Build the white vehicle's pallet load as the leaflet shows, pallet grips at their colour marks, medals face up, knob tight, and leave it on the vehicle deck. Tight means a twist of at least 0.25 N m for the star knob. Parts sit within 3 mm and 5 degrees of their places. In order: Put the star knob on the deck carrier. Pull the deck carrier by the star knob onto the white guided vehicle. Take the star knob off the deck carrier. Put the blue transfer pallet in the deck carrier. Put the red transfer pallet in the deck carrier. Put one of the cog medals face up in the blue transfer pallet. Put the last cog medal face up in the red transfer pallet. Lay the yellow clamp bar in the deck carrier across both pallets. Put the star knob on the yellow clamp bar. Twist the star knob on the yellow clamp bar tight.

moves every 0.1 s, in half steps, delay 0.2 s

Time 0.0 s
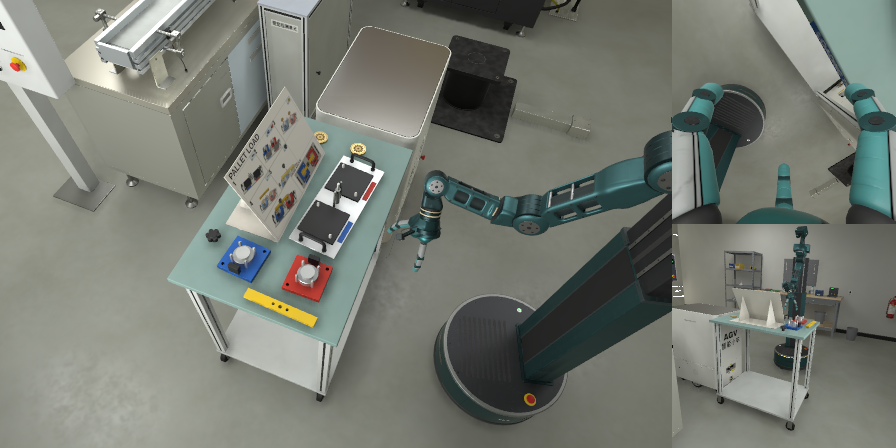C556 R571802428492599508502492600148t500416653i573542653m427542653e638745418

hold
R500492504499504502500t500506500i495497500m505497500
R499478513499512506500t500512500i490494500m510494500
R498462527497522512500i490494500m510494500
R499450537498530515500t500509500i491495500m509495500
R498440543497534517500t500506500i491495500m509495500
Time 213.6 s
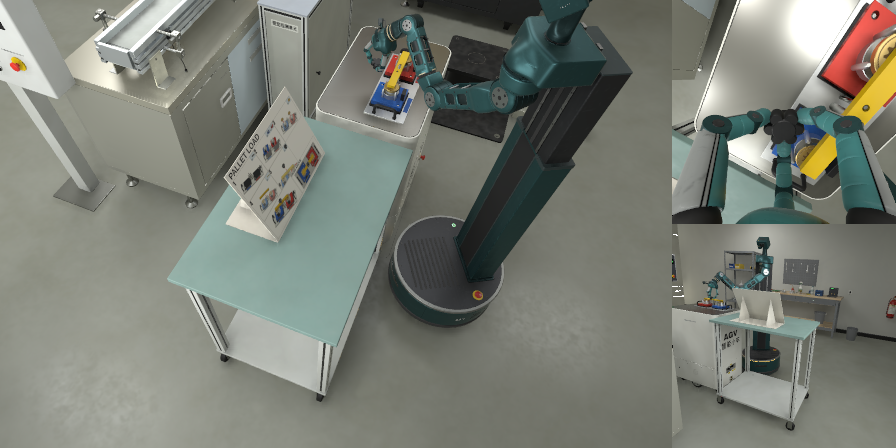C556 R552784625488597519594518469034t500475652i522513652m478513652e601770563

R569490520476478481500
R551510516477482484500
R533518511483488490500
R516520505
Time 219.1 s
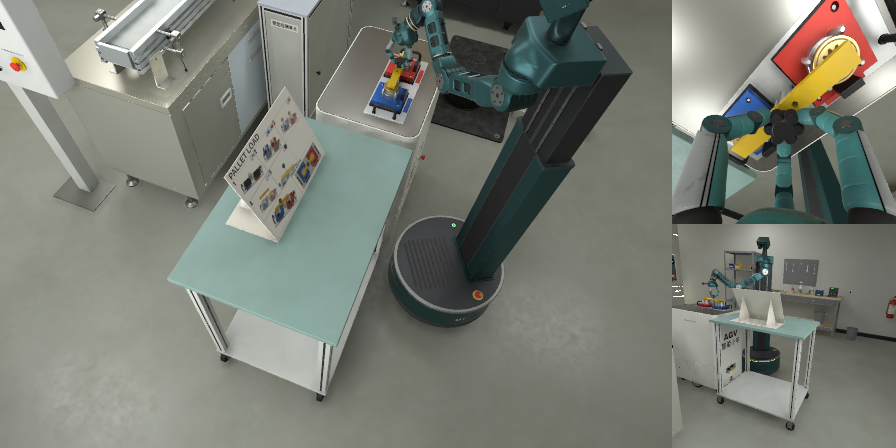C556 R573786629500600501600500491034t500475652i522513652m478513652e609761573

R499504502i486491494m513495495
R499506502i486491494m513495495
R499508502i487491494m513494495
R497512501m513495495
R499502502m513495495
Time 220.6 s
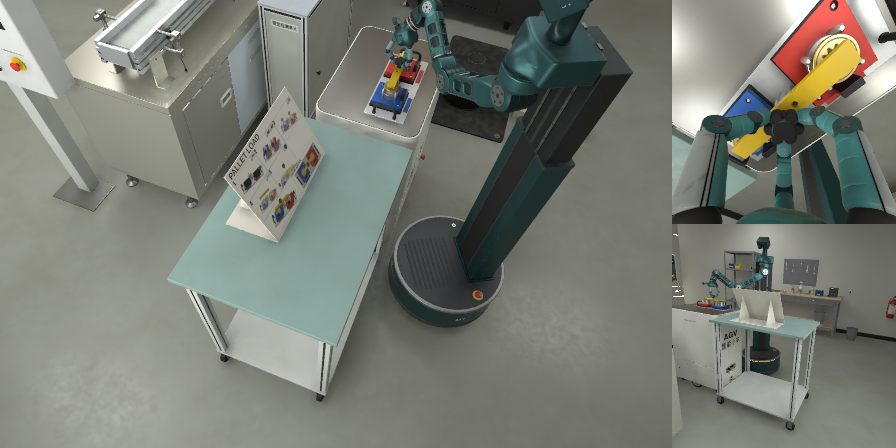C556 R573786629500600501599500490034t500475652i522513652m478513652e609762573

R497498501500580500500i487491494m513495495
R497494501502540501500i487491494m513495495
R497492501502512501500i487491494m513495495
Ri486491494m513495495
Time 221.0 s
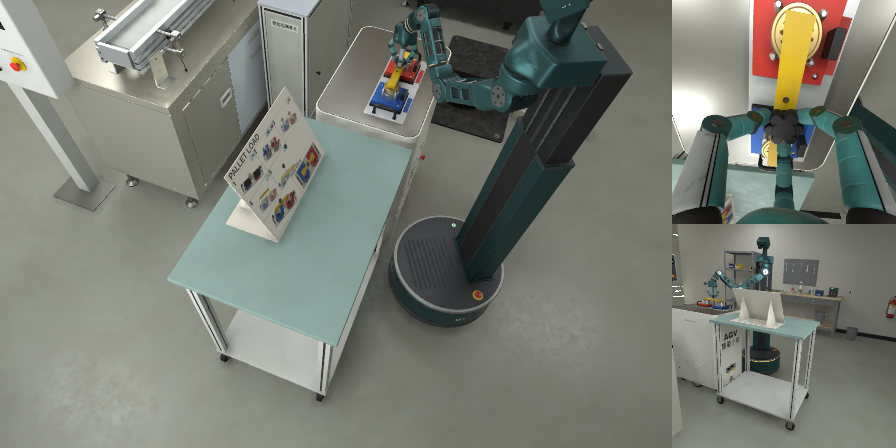C556 R573786629500600500572500430034t500475652i522513652m478513652e607767568

Ri486491494m513495495
Ri486491494m513495495
Ri487492494m513495495
R499496502t500505499i494496498m506498498
R497502501t500499500i499500500m499500500
R497504501i501500500
Rt500498500i501501500m499501500
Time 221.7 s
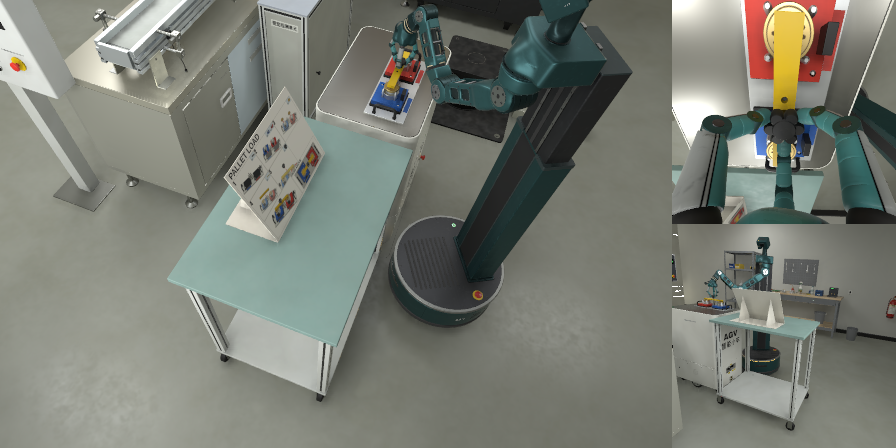C556 R573786629500600500568500427034t500475652i522513652m478513652e606767567

Rt500498500i502501500m498501500
Rt500496500i502501500m497502500
Rt500491500i509505499m491505500
Rt500488500i514508499m487508500
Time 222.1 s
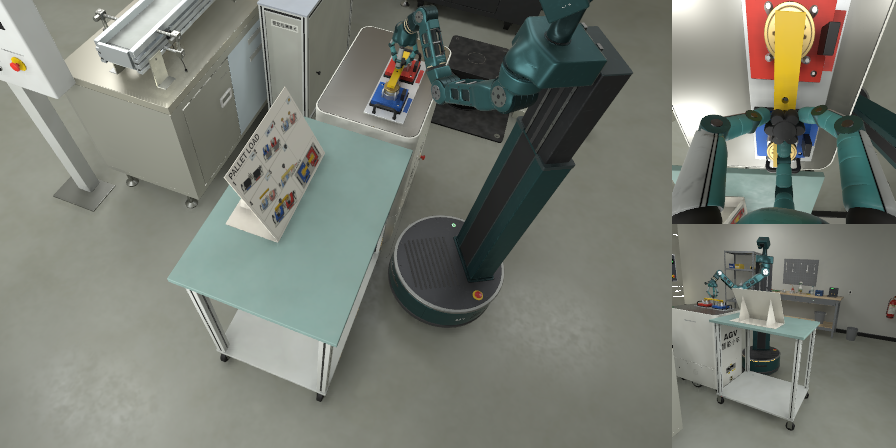C556 R573786629500600501568501427039t500472652i524514653m476514652e606767567

Ri511507499m490506500
Ri505503500m495503500
Rt500498500
hold
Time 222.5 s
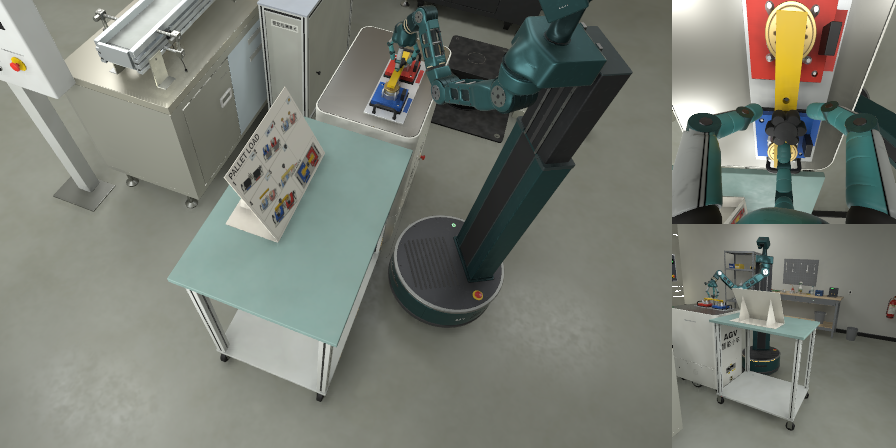C556 R573786629500600501568501427064t500461652i536521652m465520652e606767567

R503500507
R505504515
R507504523500498500500
R505502526500496500500
R500498523500496500500
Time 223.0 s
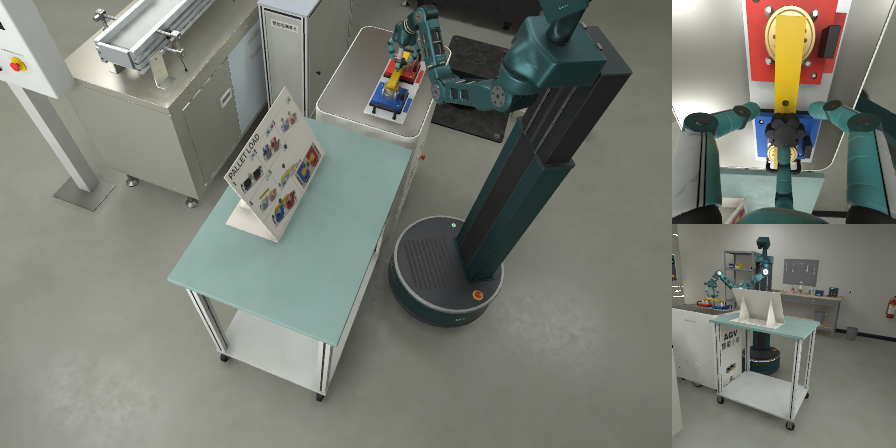C556 R573786630500600501568501427066t500459652i536521652m464521652e607767568

R494498518
R486500515m504497500
R482500519m507496499
R481500528
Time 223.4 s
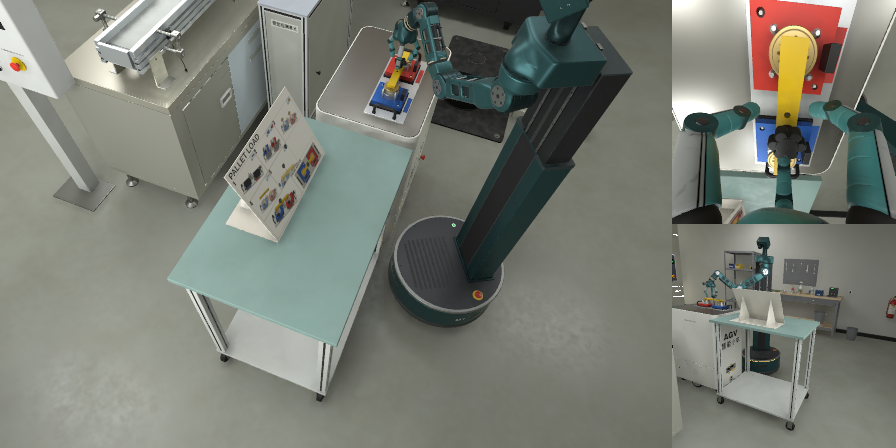C556 R574787635500600500570500428069t500459652i536521652m460523653e607764570

R487498537m508495499
R500498539m509495499
R516498540m509495499
R533498531m509495498
